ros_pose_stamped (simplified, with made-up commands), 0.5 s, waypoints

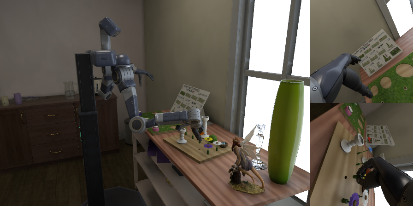R 485 -404 90, 42 -4 -90, 28 96 8, 4, tips 15 36 124, 24 54 126, 6 54 125, -9 40 60, -21 40 54. L 401 300 334, 34 -4 -94, -93 11 -34, 96, tips 15 12 123, 21 -106 124, 4 -106 125, -13 -107 122, -28 -104 102. Base. Camera -206 -1472 638, 35 90 -25, 93 -36 -2
right_pose: {position: {x: 0.4853, y: -0.4039, z: 0.0902}, orientation: {x: 0.145, y: 0.965, z: 0.011, w: 0.218}}
right_gripper: {position: 0.0036}
right_thumb: {thumb_x: 0.0145, thumb_y: 0.0357, thumb_z: 0.1244}
right_index: {index_x: 0.0237, index_y: 0.0543, index_z: 0.1259}
right_middle: {middle_x: 0.0065, middle_y: 0.0543, middle_z: 0.1249}
right_ring: {ring_x: -0.0094, ring_y: 0.0401, ring_z: 0.0596}
right_little: {little_x: -0.0212, little_y: 0.0399, little_z: 0.0544}
left_pose: {position: {x: 0.4007, y: 0.2998, z: 0.3337}, orientation: {x: -0.654, y: 0.736, z: -0.131, w: 0.116}}
left_gripper: {position: 0.0960}
left_thumb: {thumb_x: 0.0150, thumb_y: 0.0120, thumb_z: 0.1231}
left_index: {index_x: 0.0211, index_y: -0.1056, index_z: 0.1242}
left_middle: {middle_x: 0.0040, middle_y: -0.1062, middle_z: 0.1253}
left_ring: {ring_x: -0.0126, ring_y: -0.1069, ring_z: 0.1215}
left_little: {little_x: -0.0282, little_y: -0.1044, little_z: 0.1022}
base: {forward: 0.0000, left: 0.0000, turn_left: 0.000}

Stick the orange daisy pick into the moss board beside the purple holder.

right_pose: {position: {x: 0.4802, y: -0.3766, z: 0.2013}, orientation: {x: 0.140, y: 0.966, z: 0.011, w: 0.218}}
right_gripper: {position: 0.0000}
right_thumb: {thumb_x: 0.0158, thumb_y: 0.0497, thumb_z: 0.1196}
right_index: {index_x: 0.0221, index_y: 0.0468, index_z: 0.1234}
right_middle: {middle_x: 0.0060, middle_y: 0.0496, middle_z: 0.1230}
right_ring: {ring_x: -0.0099, ring_y: 0.0406, ring_z: 0.0570}
right_little: {little_x: -0.0212, little_y: 0.0412, little_z: 0.0522}
left_pose: {position: {x: 0.4007, y: 0.2996, z: 0.3338}, orientation: {x: -0.654, y: 0.736, z: -0.132, w: 0.116}}
base: {forward: 0.0000, left: 0.0001, turn_left: 0.000}
